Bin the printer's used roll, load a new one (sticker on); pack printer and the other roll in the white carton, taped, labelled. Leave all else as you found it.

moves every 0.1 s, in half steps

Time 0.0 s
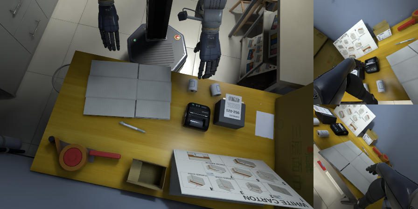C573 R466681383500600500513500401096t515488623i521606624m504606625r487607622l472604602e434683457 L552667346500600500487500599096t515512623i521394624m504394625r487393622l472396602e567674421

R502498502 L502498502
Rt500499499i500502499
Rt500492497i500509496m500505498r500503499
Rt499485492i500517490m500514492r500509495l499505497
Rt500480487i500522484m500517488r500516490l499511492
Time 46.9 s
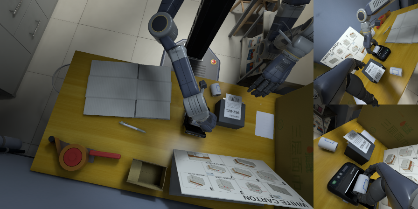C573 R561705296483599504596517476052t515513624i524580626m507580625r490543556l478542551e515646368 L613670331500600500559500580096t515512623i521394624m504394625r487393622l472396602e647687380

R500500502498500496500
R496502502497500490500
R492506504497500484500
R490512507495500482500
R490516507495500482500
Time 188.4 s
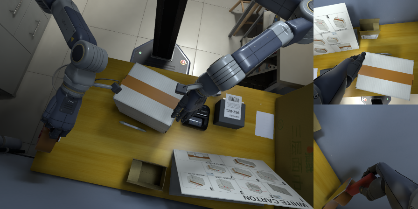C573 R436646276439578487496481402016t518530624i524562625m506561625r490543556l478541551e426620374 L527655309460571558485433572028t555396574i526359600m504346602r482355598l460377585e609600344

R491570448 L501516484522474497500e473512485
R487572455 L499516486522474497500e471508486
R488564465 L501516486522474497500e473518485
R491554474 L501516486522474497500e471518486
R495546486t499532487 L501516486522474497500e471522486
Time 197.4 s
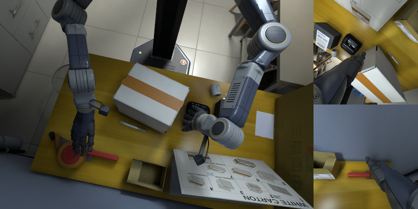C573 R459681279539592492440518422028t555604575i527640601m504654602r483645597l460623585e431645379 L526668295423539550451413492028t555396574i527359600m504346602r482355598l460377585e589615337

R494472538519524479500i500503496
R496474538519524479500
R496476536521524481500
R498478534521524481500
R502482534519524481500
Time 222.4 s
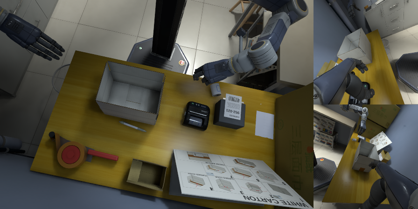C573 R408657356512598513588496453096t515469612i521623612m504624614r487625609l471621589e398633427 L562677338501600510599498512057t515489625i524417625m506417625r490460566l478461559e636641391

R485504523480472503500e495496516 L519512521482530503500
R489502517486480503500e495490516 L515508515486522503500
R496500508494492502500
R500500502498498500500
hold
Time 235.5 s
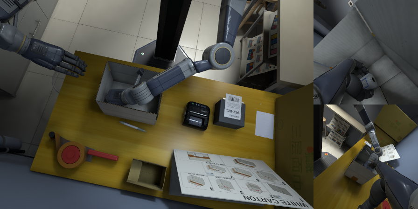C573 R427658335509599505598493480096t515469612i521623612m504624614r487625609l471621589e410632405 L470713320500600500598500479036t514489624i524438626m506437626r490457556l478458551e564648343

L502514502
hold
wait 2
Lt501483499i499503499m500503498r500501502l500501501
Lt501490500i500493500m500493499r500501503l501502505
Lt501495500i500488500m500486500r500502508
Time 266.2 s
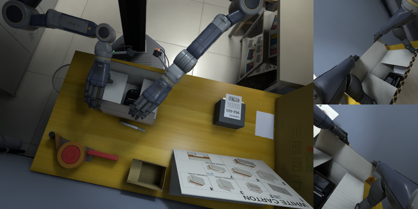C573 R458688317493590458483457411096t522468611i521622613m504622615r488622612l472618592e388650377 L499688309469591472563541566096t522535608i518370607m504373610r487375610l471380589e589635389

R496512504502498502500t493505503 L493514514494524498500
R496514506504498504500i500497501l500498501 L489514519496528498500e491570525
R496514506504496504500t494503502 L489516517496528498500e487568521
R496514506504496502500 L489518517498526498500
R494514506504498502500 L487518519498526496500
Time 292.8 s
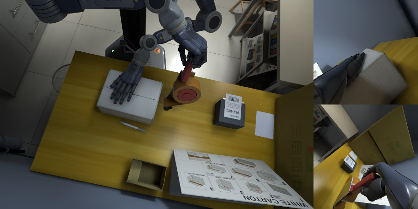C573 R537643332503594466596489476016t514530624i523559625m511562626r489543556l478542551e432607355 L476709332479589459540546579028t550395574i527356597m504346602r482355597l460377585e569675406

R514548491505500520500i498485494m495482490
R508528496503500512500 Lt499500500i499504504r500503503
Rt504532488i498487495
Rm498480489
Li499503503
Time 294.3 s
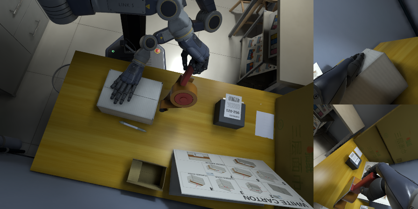C573 R540650332492594466597499476016t515530624i523561625m507562625r489543555l478542551e439607356 L476709332479589459540546579028t549394574i527356597m505347602r483355598l460377585e570675407

R532520540481500519500t501522493i499489496m499485492 Lt503501501i500504503
R534520542479500521500t500520493 Lt502501501r500503503
R524514531485498515500t500520494i499491497m498486493 Lt502501501
R509504514492498506500t500519494 Lt503502500i499504504
R498498502496500502500t500518494 Li499502503
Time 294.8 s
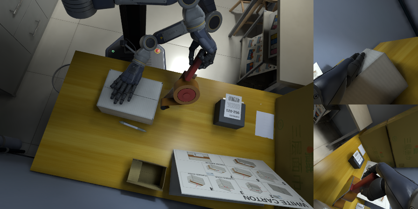C573 R546654339481587455597509476017t515529624i524560625m507562625r489543556l478542551e452605359 L476709332479589459540546579028t552395574i527357596m505347602r483355597l460377585e569675406

Ri498492497m499487493e504492502 Lm499506506
R498496502 Lt501501501i499503503
Lt502501501i499503504
Rt500517495 Lt501500501r499503504
Lt500500501i498504505
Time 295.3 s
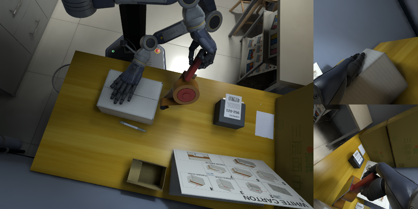C573 R546654339481587455597509476017t515529624i523561625m508562625r489543556l478542551e452604359 L476709332479589459540546579028t552395575i527356597m505347602r483355597l460377585e570675407

Ri499492498 Lt499500500i499504504r499503504
R488494497500500500500 Lt501501500i499503503r499503503
R469492492504502502500 Lt501501500i499503503r499504504
R455490488508502504500 Lt501500500m499506506
R453490491510500503500 Lt499499500r499503503
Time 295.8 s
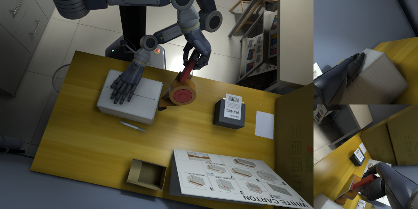C573 R540653337480589458596511476017t516529624i523560625m508562625r489543555l478542551e447604358 L476709332479589459540546579028t551395574i527357597m505347602r482355598l460377585e569675407

R457488488510502503500e466492494
R461484482512502505500e472494496 Lt499500500m499506507
R465480478514502507500e478498497 Lt501501501i500503504
R465482476514504507500e484496499
R475486483510502505500t501520494i499494498m498490495e490492501 Lt501501501r500503503
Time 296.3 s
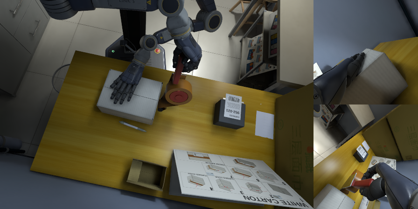C573 R529649332476593471596518476017t515528625i523560625m507561624r489543555l478542551e440604356 L476709332479589459540546579028t551395574i526356597m504347602r482355597l460377585e569675407

R488492493504502504500 Li500503503m500506506
Lt501501500i500502502r501503503
Lt501501500
Lt500500501i500503503
R492492494506502502500t502528490i498487496m499484493r500500501
R485486481518504499500t503532487i498485495m499483492 Lt499500500
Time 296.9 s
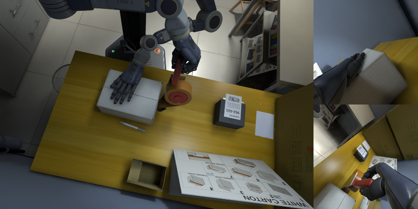C573 R529649331476593473595518476017t515529625i523561625m506561624r489543556l478542551e439603356 L476709332479589459540546579028t552395574i527357597m505347602r483355597l460377585e569675407

R479486477520506497500t503533486i498485494m499482491 Lt500501500
R475490485512504499500i498484494
R471492492508502502500r500500499 Lt501501500r499503504
R470494494508502504500
R474496495 Lt500500501m498505506
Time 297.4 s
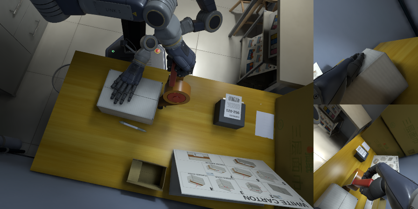C573 R524646327480597486596516477017t516530624i524562626m507563624r489543556l478542551e434606355 L476709332478589459540546579028t549395574i528357597m505347602r483355598l460377585e570675407

R484498499t502531487 Li498503503
R490500501502502508500 Lt500499500r499503503
Lt499500500r499503503
Lt499500500i499503504
R490490499 Lt501501501i500504504
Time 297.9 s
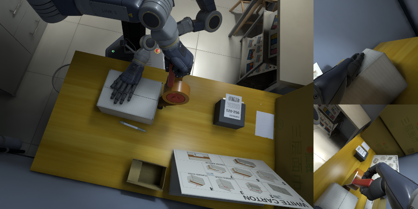C573 R523646326481597486596515477017t516530624i524562626m508563624r489543556l478542551e433606355 L476709332479589459540546579027t550394574i526357596m504346602r482355597l460377585e569675407

R488474493504502508500 Li500503504
R487462489506502508500
R487460489506502508500 Lt502501500m499505505
R487462489507502510500e522472507
R485462489507502510500e519472509 Li499503503
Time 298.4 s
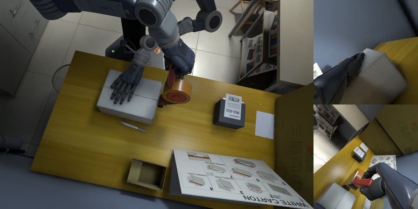C573 R522638323482598490596515477017t516530624i524562626m508563624r489543556l478542551e434603356 L476709332479589459540546579028t550395574i527356597m504347602r482355597l460377585e569675407

R469466492504502500500e486486503
R442476495503502486500e434508498 Li499503503
R420488496503502478500e400532500 Lt501501501
R414498499503502474500e390546508
R416508503503502474500e393552518
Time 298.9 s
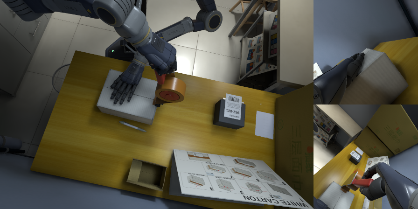C573 R508632321501600492597497476017t516530624i524562626m508563624r489543556l478542551e414608356 L476709332479589459540546579028t550395574i527357597m505347602r482355597l460377585e570675407

R420516508501500476500e399560526 Lt501500500
R427518512499500482500e418558531
R437516514499500490500e436540530
R445514515500498494500e448534529
R447516515500498496500e452534531
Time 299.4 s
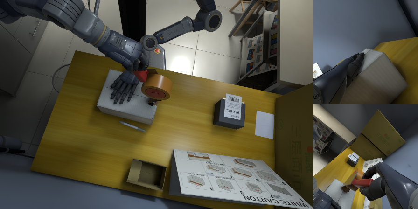C573 R490634324520598490595478476017t516530624i524562626m508562624r489543556l478542551e392622364 L476709332479589459540546579028t550394574i526356597m504347602r482355597l460377585e570675407

R445516515500500496500e454528533 Lt502501500
R445516515500500496500e458532534
R459514512e469520526
R482510507502500504500e490506509 Lt501501500r500504503
Re500498500
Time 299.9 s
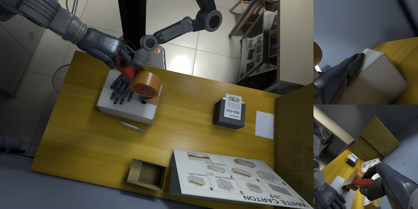C573 R479635326526596488593472476017t516530624i524562626m508562624r489543556l478542551e382629372 L476709332479589459540546579028t549394574i527357597m504347602r482355597l460377585e570675407

R502508502 Lt502500500
Rt501531487m498482492 Lt502500500r500502503
R498508502 L501502510508500494500t503501500r500501502
R496510504 L503480522516500491500r500502503
R494510506 L512470539515510489500i500504504r500504504
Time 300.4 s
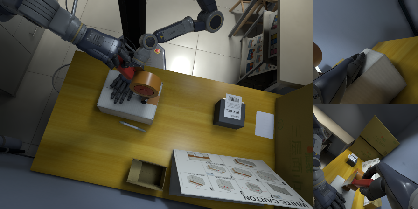C573 R478636326526596488593472476017t516530624i524562626m508562624r489543556l478542551e382629372 L477708334481591464542541581027t551395574i526358598m503347603r482356598l460377585e571672403

R492510508502498506500 L531476556513524489500t502500501r500501502e563434475
R490510509 L544482564512530491500t504501501i501498498r500498499e579416484
R492510508502500506500 L548486567510532493500t503501500m501499499r500497497e578408492
R492510508502500504500 L546486568512532493500i501497497m501496496
R490510507 L546486566512532491500
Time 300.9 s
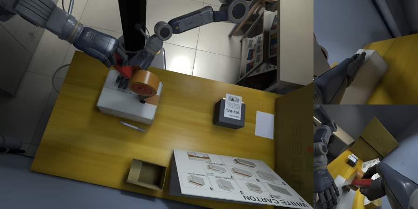C573 R476636328528595488593470477017t516530624i524562626m508562624r489543556l478542551e380631374 L487703351481596478565529571028t555396574i527357598m504349605r482357600l460377585e589651400

R484510507e488498509 L535498550508524494500i500499499r500501500
R475512511502500506500e487502513 L516514527m500499499r500501500
R471512512502500504500e485506517 L503524512r500501500
R468512510e485506517 L500530506r500496495
R459512512502498504500e479510525 L502528506m501499499
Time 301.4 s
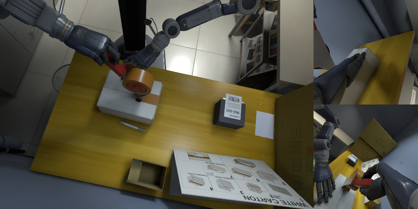C573 R470636329530595487592468477017t516530624i524562626m508562624r489543556l478542551e376634379 L491705358481596482572527564031t555396574i527356596m503345600r481355598l460377585e594645403

R441514515502498502500e474522537 Lm501500500r502499498
R429516516502500502500e470524546 Lr502503503
R427518518502500502500e473522548 Lm501503503r502503503
R429518520502498500500e477522549 L500512502508502494500m501504504r502504503
R429516518502498502500e480520545 Li500503504m502504505r503504503
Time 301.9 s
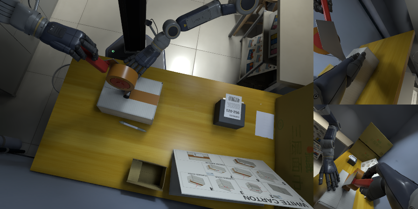C573 R455638333535593486590463477017t516530624i524562626m508563624r489543556l478542551e369643393 L492706358479596481572528564033t555396574i527354594m504343597r481353595l460377585e595646405

R429516518502500502500e484518543 Li500504504m502505506r503504503
R429518518502500502500e486516543 Li500505505r503504502
R427516518502498502500e488512541 Li500505505m501507507r503501499
R427516518502498502500e490508537 L500514504
R429516518502498504500e490506535 Lm501506507r502500498
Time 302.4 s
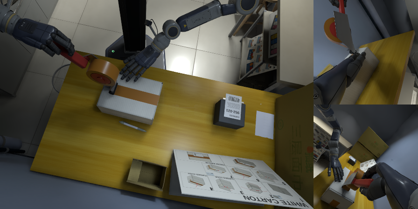C573 R434641338542589486587456478017t516530624i524562626m508563624r489543556l478542551e366650406 L491706358479596481572528564032t555396574i527355594m504344597r483354594l460377585e595646405

R431516518502500504500e492504531 Lm502507508r501501499
R447512513502500498500e497508522 L502506504r501501500
R472508504502498492500e505512510 L502494504m502508509r500501502
R492504496499498488500e508514502 L500484502i500505506m502508510r499501503
R498498496497498484500e510516501 L500478502i500505506r498502504
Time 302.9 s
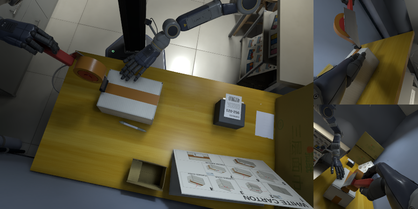C573 R422642339552584485582446479017t516530624i524561625m508561624r489543556l478542551e367655412 L491704358481597483572526564029t555396574i527358597m504347601r484354594l460377585e595643402

R496498498497498480500 L504482494m502507508r499503505
R492498502495500478500 L509490475i500499499m501506506
R490500505493500476500 L510496461i500497497r500501502
R490500505493500474500 L510498459500500500500i500496496m499503503r500499499
R490502503492500472500 L512498457m498501501r500498499
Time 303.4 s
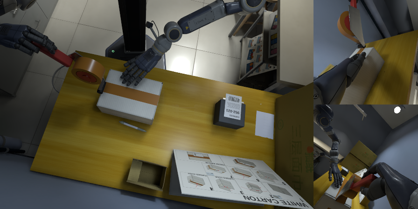C573 R421642339569571482568429483016t515531624i524561626m508562626r489543556l478542551e373663414 L493702350482597484573524564026t555396574i527357598m507353609r483357599l460377585e594635396

R490500503492500472500 L512498457
R470508510492500470500e525528515 L508506471
R443528519490500466500t506532487i498486494m497481490e525528521 L505518490m498499500
R423540524490500464500e523526517 L502528500m498498499r500500499
R419542522490500464500e518518507 L502532502m498499499r500501500
